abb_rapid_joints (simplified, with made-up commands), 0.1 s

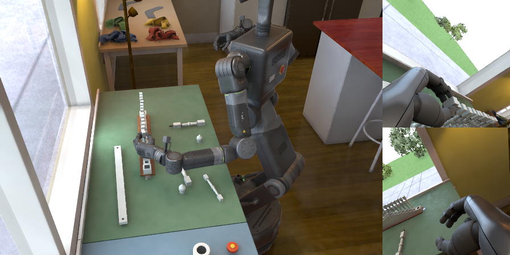R joints 1 52 16 105 111 -76 14, 370 -294 1077, -22 84 -50, 97 25 0, 24, tips 15 27 124, 24 66 125, 6 66 125, -10 40 66, -22 39 59. L joints -26 12 60 99 113 -61 6, 259 500 977, 73 -68 -5, -68 -73 2, 11, tips 17 -33 124, 24 -59 126, 6 -59 125, -10 -42 56, -22 -41 51. Torso joints 376. Base. Camera -608 1332 1893, 48 -65 -59, -81 -59 0
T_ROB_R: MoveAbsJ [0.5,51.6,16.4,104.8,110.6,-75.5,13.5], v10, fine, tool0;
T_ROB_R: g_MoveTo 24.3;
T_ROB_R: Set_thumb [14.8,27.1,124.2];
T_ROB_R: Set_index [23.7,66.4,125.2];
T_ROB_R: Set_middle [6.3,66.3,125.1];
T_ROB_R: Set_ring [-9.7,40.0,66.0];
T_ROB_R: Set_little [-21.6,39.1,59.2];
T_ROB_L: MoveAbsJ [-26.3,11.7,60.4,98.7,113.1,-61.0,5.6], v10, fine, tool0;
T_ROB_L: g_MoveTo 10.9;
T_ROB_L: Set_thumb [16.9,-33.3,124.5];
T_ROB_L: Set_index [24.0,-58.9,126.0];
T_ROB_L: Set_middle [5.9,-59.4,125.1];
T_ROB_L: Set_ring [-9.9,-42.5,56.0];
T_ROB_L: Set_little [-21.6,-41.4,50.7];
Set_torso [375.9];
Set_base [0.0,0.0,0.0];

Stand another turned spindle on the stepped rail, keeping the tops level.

T_ROB_R: g_MoveTo 24.4;
T_ROB_R: Set_thumb [15.5,26.5,124.3];
T_ROB_R: Set_index [23.7,66.5,125.2];
T_ROB_R: Set_middle [6.3,66.6,125.2];
T_ROB_R: Set_ring [-9.8,40.0,66.2];
T_ROB_R: Set_little [-21.3,39.1,58.5];
T_ROB_L: MoveAbsJ [-26.5,11.7,60.3,98.7,112.8,-60.9,5.8], v30, fine, tool0;
T_ROB_L: g_MoveTo 12.5;
T_ROB_L: Set_thumb [15.8,-32.2,124.5];
T_ROB_L: Set_index [23.8,-59.0,125.8];
T_ROB_L: Set_middle [5.8,-60.9,125.1];
T_ROB_L: Set_ring [-10.0,-42.7,55.7];
T_ROB_L: Set_little [-21.2,-41.5,50.7];
